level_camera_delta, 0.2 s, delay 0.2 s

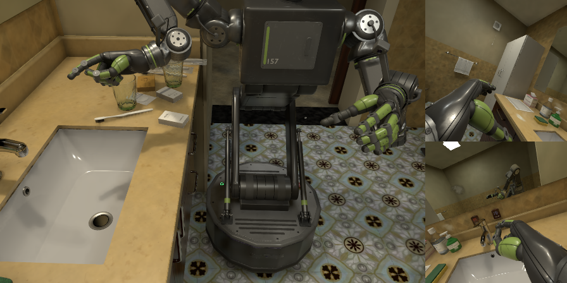R -261 352 667, -43 48 -76, -90 -20 39, 0, tips 32 78 95, 29 110 121, 5 40 64, -10 37 59, -22 37 55. L 239 333 491, -90 31 -30, -16 41 90, 96, tips 15 12 123, 21 -106 124, 4 -106 125, -13 -107 122, -28 -104 102. Camera 1339, 0 60 80, 100 -1 0

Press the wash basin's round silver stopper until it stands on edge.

R496529463526461510500t500500500i500500500m500500500r500500500l500500500 L500500500500500500500
